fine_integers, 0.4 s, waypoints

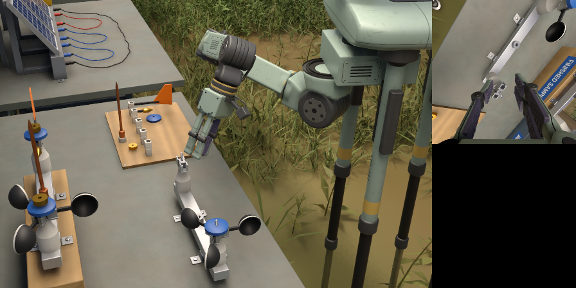R 569 185 171, 37 21 -91, 53 75 39, 42. Base. Camera 587 1330 859, -4 -86 -51, -100 5 -1
56876,18479,17082,9071,26597,4650,4232,0,0,0

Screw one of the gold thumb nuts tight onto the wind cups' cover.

58272,3395,12825,5560,28083,1263,4233,0,14,-2
